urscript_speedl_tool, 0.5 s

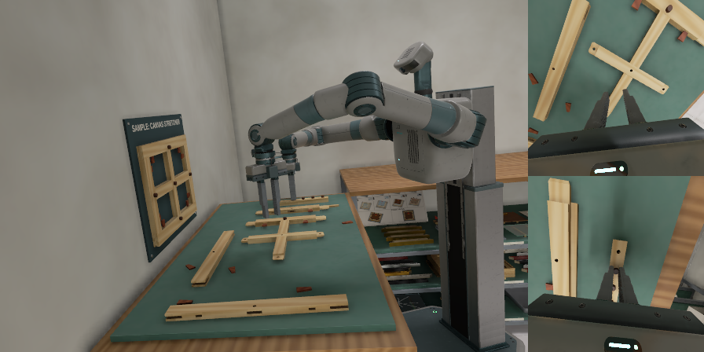R 88 424 1756, 0 100 0, 12 0 99, 12. L -16 340 1223, 0 100 0, 86 0 52, 33. Base. Camera 1314, -2 17 98, 99 12 0

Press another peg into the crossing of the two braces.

speedl(in_tool([0.000, -0.001, -0.124, 0.00, 0.00, 0.00]), a=5) # right
rq_move(255) # right
speedl(in_tool([0.000, 0.000, 0.000, 0.00, 0.00, 0.00]), a=5) # left
rq_move(189) # left
set_base([0.000, 0.000, 0.000])
